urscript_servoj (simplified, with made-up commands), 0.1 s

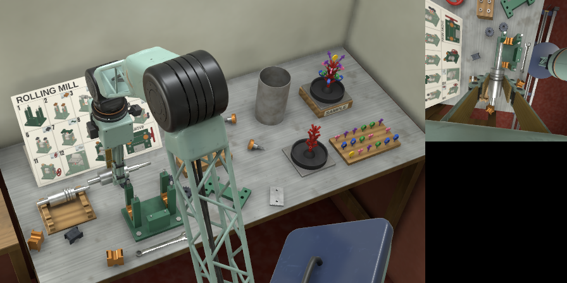R joints 87 19 113 1 47 94, 63 -635 218, 1 0 -100, 4 100 0, 40. Torso joints 33. Base. Camera 411 469 1611, -34 -58 -74, -88 47 4
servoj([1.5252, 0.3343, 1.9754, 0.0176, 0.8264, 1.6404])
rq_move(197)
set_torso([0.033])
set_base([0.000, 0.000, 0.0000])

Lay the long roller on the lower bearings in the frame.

servoj([1.6020, 0.3065, 2.0106, 0.0002, 0.8259, 1.5759])
rq_move(253)
set_base([0.000, 0.000, 0.0001])
